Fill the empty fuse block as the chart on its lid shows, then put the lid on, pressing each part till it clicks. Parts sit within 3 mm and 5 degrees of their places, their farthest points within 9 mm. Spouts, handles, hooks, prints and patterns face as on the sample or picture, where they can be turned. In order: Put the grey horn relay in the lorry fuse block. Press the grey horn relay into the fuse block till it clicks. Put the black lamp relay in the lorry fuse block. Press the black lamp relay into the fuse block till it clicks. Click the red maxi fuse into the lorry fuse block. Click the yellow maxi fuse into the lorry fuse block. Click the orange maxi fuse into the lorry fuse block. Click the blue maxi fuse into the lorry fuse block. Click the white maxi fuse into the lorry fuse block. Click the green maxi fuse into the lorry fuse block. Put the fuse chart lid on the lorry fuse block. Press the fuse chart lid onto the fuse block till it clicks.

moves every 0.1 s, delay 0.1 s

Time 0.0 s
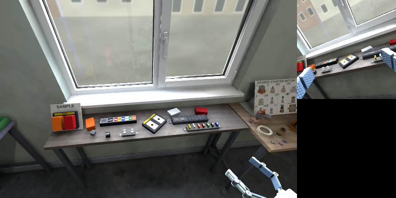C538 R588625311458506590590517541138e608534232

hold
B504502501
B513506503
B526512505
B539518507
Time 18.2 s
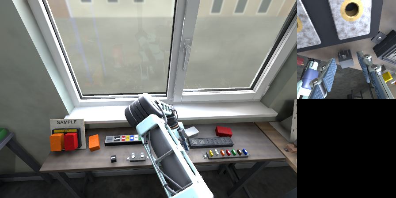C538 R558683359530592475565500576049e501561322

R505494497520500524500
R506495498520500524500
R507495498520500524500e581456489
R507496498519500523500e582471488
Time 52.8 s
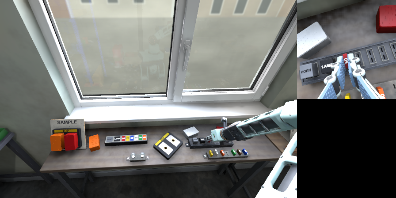C537 R599678377497588548600500506008e598542296

R501517500
R501516500
R500510500
R500504500
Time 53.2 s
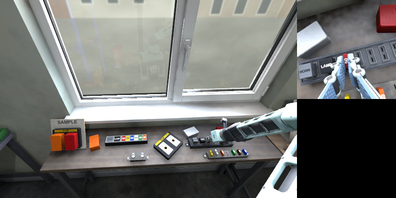C537 R600678377497587549600500506008e599543296

R500503500
hold
hold
R500504501
R500506501
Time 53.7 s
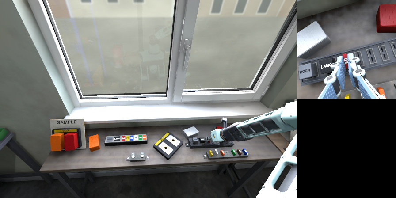C537 R599678377497588548600500506008e598542296

R500511503
R500516504
R500517504
R500516503
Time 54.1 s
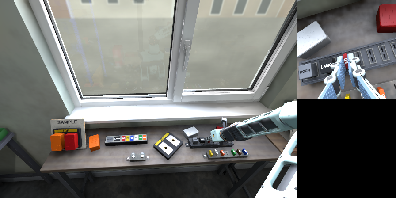C537 R600678378497588548600500506008e598543298

R500510502
R500504500
R500503500
hold
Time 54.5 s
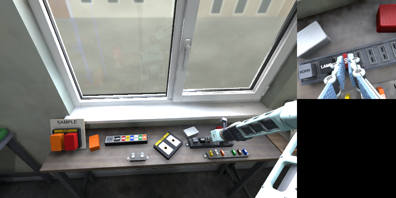C537 R599678377497588548600500506008e598542296

hold
R500507502
R500511503
R500514503
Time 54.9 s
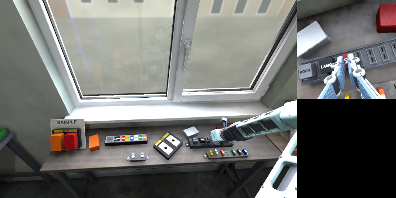C537 R600678378497588548600500506008e598542297

R500517504
R500519504
R500521505
hold
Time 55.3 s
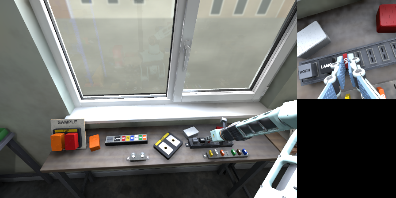C537 R600678378497588548600500506008e598543299

hold
R500514502
R500507500
R500502499
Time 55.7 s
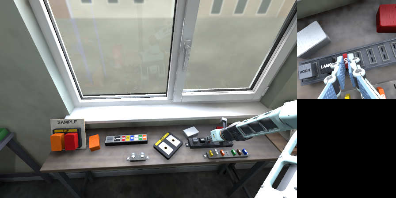C537 R599678377497588548600500506008e598542296

R500498500
R500496500
hold
R500495499
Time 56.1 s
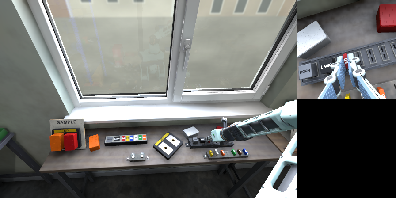C538 R599678376497588547600500506008e597542295

hold
hold
R500493499
R500491498
R500490498
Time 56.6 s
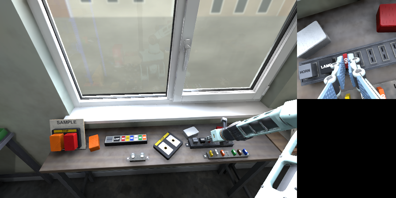C538 R599678376497588547600500506008e596541295

R500488497
R500487497
R500486497
R500489497
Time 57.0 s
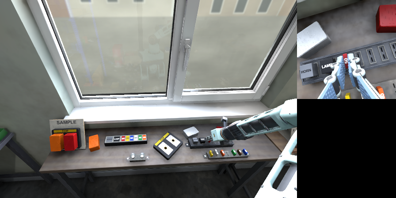C538 R599674377497588548600500506008e595539295

hold
R500502500
hold
hold
R500501501
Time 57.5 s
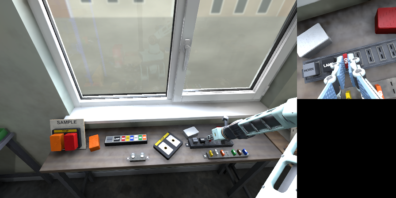C538 R599674376497588547600500506008e595538294

R499502502
R499503501
R500503500
hold
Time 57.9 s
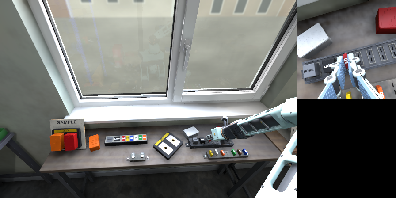C538 R599675376497588547600500506008e595539295

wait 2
R500501500
R500502501
R500503501
R500505500
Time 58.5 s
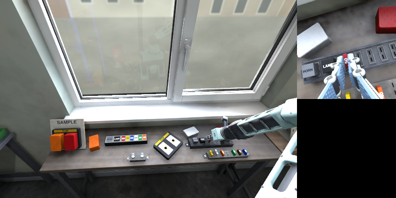C538 R599676377497588547600500506008e596540295

R500506500
R500507500
R500510500
R500512500
